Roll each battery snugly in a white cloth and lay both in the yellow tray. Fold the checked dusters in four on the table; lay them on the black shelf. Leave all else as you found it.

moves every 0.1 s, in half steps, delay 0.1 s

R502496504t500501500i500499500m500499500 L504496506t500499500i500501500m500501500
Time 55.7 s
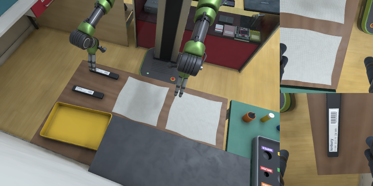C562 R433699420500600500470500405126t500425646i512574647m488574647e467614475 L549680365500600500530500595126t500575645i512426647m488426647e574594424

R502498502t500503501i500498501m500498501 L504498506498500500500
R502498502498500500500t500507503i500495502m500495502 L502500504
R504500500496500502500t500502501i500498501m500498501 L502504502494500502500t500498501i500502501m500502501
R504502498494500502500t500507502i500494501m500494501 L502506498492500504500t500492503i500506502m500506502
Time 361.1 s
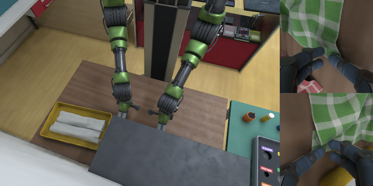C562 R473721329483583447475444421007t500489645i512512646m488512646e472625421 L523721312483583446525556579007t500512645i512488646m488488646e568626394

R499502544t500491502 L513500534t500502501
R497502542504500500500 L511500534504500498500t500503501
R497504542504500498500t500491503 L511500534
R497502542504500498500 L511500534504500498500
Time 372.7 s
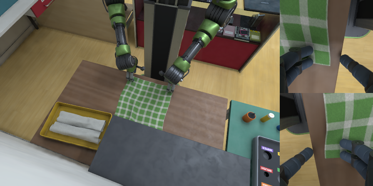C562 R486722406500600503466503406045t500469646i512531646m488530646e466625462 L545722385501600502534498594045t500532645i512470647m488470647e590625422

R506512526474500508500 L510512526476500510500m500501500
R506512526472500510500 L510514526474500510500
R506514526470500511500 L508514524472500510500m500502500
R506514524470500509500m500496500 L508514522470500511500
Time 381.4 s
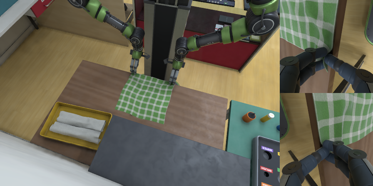C562 R487722413479578441474437427000t500496645i512502648m488503647e428616452 L547722392479578441526563573000t500506643i512493645m488494644e621615397

Rt500516492i500487493m500488494 L500498500500502500500t500491496i500509496m500506497
R502498500502500500500t500500497i500501497m500501498 L500498502t500501500i500501499m500499500
R502498500t500497500i500503499m500502500 L500498502502502500500t500509503i500493501m500492502
R502498500504500500500t500487500i500513499m500512500 L500498502t500512503i500491501m500490502
R502498500t500492501i500507500m500507500 L500498500502500500500
R502498500504500498500t500486501i500513500m500514500 L502498500504500500500t500508501i500493501m500493501
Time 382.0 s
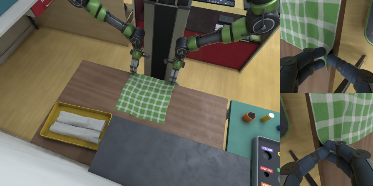C562 R488722413479579442474438426000t500492645i512507646m488507646e428616452 L547722392478578442527562574006t500512645i512489646m488489646e621615397

Rt500496500i500504500m500505500 L502498500504500498500t500504500
R500500498504500498500t500493500i500508500m500508500 L500498500504500498500t500504500i500495500m500495500
R500500498506502498500i500504500m500504500 L500500500504500498500t500503500
R500500500508500498500t500494500i500507500m500506500 L500500500506500498500t500504500i500495500m500495500
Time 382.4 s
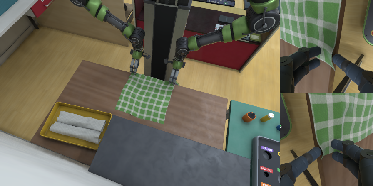C562 R488721413480580443473440425018t500482645i512516646m488517646e429616455 L547722392479580443528560575021t500520646i512482647m488482647e622615400

R502500500508500498500i500504500 L500500500508500498500
R502500500508500498500t500495500i500506500m500505500 L500500500510500498500t500505500i500495500m500495500
R502502500510500496500t500496500m500504500 L500500500510500496500
R500502498510500496500t500495500i500505500m500505500 L500500498510500496500t500505500i500495500m500495500
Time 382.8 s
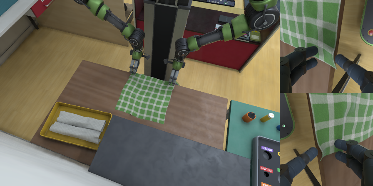C562 R488722413481583447472444422030t500476645i512523646m488523646e430616459 L547722392480582447528557577030t500524646i512477647m488477647e623615405

R500502498512500496500t500496500i500504500m500504500 L498502498512500496500
R500502498512500496500t500495500i500505500m500505500 L498502498512500496500t500505500i500495500m500495500
R500502500512500496500 L500502498512500496500
R500500500510500496500 L500500498510500496500
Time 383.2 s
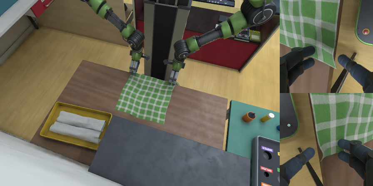C562 R488722412482586452471449419040t500471646i512528646m488528646e434616464 L547722392482586452530551581040t500529646i512472647m488472647e622615412

hold
hold
hold
hold
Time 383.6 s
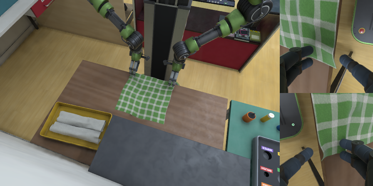C562 R488722413484588456470453417045t500469646i512530646m488530646e436616467 L547722392483588456530547583044t500531646i512470647m488470647e620616417

R502506500 L500506502
R502510500 L500510506500498500500
R504514500498500500500 L500514506
R502514500 L500516506
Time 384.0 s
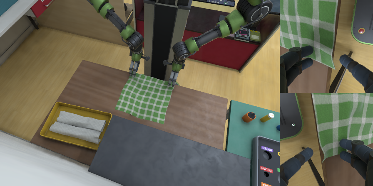C562 R488723412484588456470453417045t500469646i512530646m488530646e437617467 L547723392484588456530547583045t500531646i512470647m488470647e620616416

R502516500498500502500 L500518504498500500500
R500516500496500502500 L500518502
R500516500494500502500 L500516500494500502500
R500516502494500502500 L500514500492500502500
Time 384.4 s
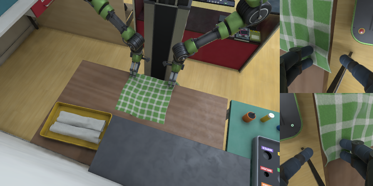C562 R489726412483588455470452418045t500469646i512530646m488530646e437618465 L547726393484588455530548583045t500531646i512470647m488470647e619616414

R500512506492500502500 L500510504490500504500
R502508510490500504500 L502508510490500504500
R502508516488500504500 L504508512488500504500
R502506518486500504500 L506508516486500504500
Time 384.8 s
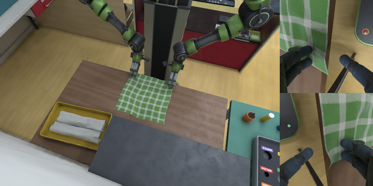C562 R489727413482585450471447420047t500469646i512532646m488532647e435618461 L547727393482585450529553580046t500531646i512468647m488468647e619617408

R502506520484500506500i500498500 L506506516484500504500
R502506520484500506500m500497500 L506506516484500506500m500503500
R502504516486500504500i500497500 L506504514488500506500i500503500
R502502512m500496500 L504502510492500504500i500504499m500504499
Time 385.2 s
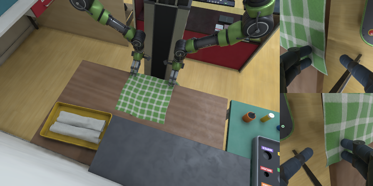C562 R489728416479579443473439425047t500469646i512532647m488532647e431618449 L548728395480579442527561574047t500531646i512467647m488467647e617617394

R500494508i500497500 L502494506
R500488506i500497500 L502488504m500504499
R500488502 L502488502
R500492502i500501500m500499500 Li500499501m500500501
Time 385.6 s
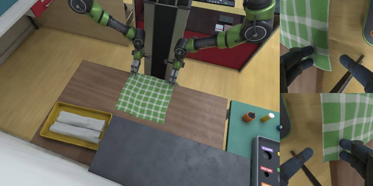C562 R489727417479578441474437427044t500469646i512529647m488529647e431618444 L549727396479578441526563573043t500531646i512471646m488471646e615617388

Ri500501500m500501500 Lm500499501
hold
Lm500499500
R500500500m500501500
Rt500499500i500501500m500502500 L498500500t500501500i500499500m500499500
R498500496 L498500498m500499500
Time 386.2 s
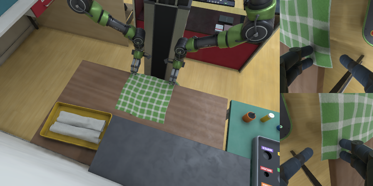C562 R489727417479578441474437427045t500469646i512530647m488530647e430618444 L549727396479578441526563573045t500531646i512469647m488470647e615617388

R496502494t500497500i500503500m500503500 L494500494t500503500i500497500m500497500
R494502488 L492502490t500502500
R494502484i500503500m500502500 L490502486t500502500m500497500
R492502478 L490502480
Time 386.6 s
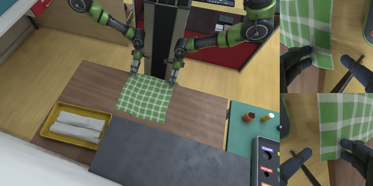C562 R489727416479578441474437427049t500466646i512532647m488532647e430618445 L548727395479578441526563573049t500533646i512468647m488468647e616617390

R492502476m500501500 L492500476t500501500
R492502474 L492500474
R494500478t500501500i500499500m500499500 L494500478t500499500i500501500m500501500
Rm500499500 L496500484t500499500
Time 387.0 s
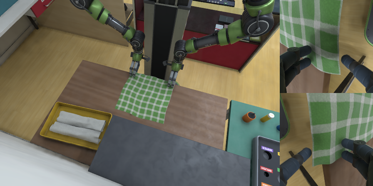C562 R487727412479578441474437427051t500466646i512533647m488533647e431618452 L546727391479578441526563573051t500534646i512467647m488466647e618617398

R498498492t500502500i500498500m500498500 L498498492t500498500i500502500m500502500
R498496496t500508498i500494499m500494499 L500494496t500492499i500506499m500506499
R500492498t500501500i500499500m500499500 L500492500t500499500i500502500m500501500
R500490500t500507499i500494499m500494499 L500492500t500492499i500507499m500506499
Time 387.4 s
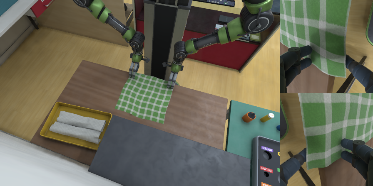C562 R487727410479578441474437427046t500468645i512531647m488531647e432618455 L546727390479578441526563573046t500532646i512469647m488468647e618617402

R500490502t500502501i500497500m500497500 L500492502t500497500i500503500m500503500
R500490504t500503500 L502490502t500495499i500504499
R502490504t500508498i500493499m500493499 L502490504t500495499i500504499m500504500
R502490504t500516495i500487497m500487497 L502488504t500495499
